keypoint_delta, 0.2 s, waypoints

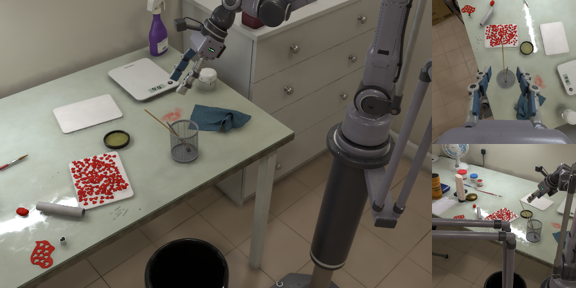R -80 655 991, -55 81 -19, -33 0 94, 53. Camera 917, 1 66 75, 100 -2 0

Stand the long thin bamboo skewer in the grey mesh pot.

R514468505500500499500500499
